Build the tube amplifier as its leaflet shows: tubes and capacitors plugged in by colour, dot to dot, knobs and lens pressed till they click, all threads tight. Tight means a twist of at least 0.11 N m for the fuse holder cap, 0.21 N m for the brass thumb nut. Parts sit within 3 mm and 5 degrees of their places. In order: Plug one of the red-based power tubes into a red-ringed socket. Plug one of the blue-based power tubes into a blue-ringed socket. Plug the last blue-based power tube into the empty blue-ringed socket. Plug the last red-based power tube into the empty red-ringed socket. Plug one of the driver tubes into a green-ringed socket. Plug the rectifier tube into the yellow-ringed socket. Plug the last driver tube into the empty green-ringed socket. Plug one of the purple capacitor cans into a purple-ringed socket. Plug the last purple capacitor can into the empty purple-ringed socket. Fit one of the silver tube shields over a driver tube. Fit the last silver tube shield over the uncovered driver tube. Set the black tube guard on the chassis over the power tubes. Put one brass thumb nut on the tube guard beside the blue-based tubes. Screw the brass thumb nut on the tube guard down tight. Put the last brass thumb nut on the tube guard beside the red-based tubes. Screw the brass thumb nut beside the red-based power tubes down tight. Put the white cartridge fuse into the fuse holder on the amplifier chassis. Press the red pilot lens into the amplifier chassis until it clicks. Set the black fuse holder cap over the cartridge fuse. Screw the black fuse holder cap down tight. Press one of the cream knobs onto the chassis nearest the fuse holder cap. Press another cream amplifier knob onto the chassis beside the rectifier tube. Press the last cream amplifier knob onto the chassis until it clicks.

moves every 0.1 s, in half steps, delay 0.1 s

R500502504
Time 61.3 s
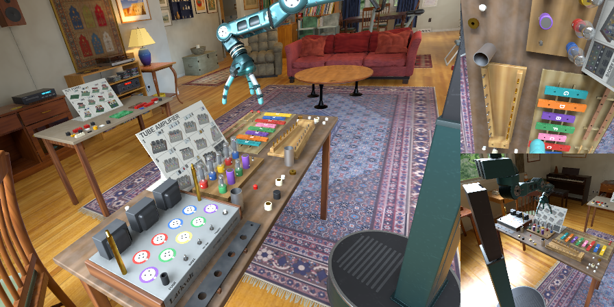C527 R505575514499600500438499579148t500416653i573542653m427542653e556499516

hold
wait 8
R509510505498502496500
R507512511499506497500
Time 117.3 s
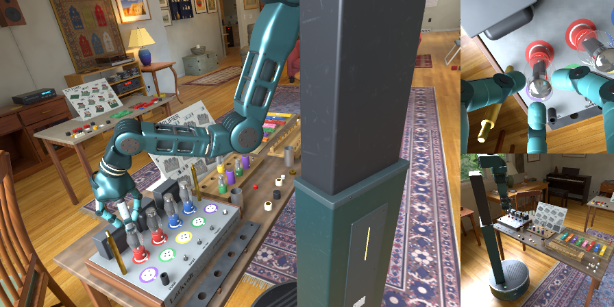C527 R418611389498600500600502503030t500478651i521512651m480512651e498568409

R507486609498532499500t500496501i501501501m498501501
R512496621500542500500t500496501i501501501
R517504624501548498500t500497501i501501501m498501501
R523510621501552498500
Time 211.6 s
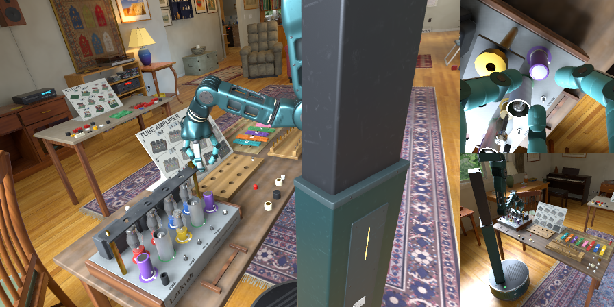C527 R464603438500600500586500448037t500476651i524514652m476514652e542563419

R468500514
R477500526t500496501
R491500534
R504500540t500496501
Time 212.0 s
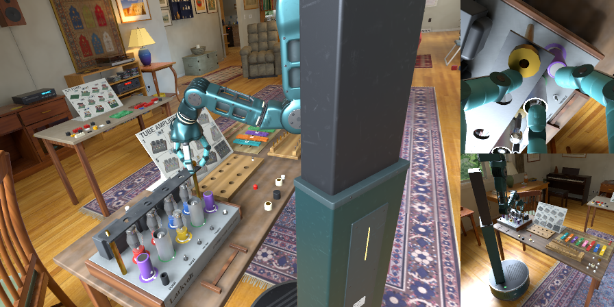C527 R457603439500600499586500449037t500475652i524514652m476514652e535564420

R521502536t500498501
R534502525t500501500
R542500508
R541500490t500504499
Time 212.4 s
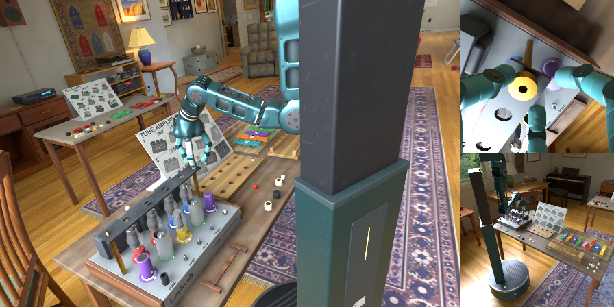C527 R459603446500600500586500449042t500468654i524514652m476514652e536564419

R528500473t500505499
R514502462t500507498
R495500457t500507498
R476500458t500505499
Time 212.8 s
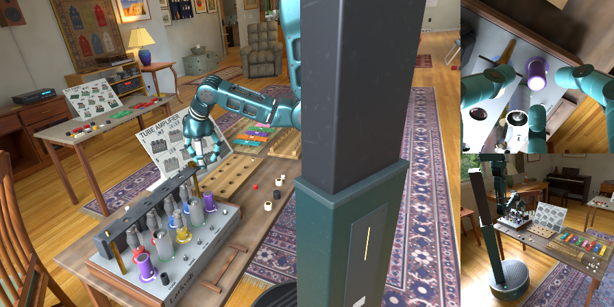C527 R466603443500600501585500447040t500471653i524514652m476514652e543563418

R465500472
R463502492t500498500
R468500514t500496501
R478500529
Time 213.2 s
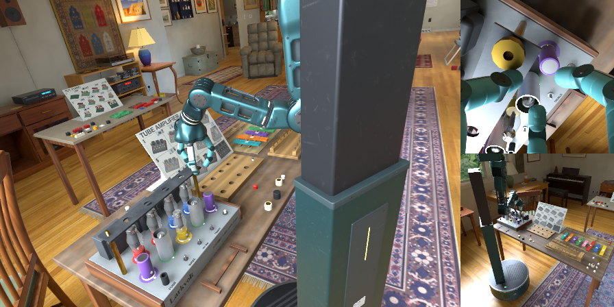C527 R460603437500600500586500449037t500475652i524514652m476514652e538564420

R491500534t500497501
R505500538t500496501
R522502534
R534502525
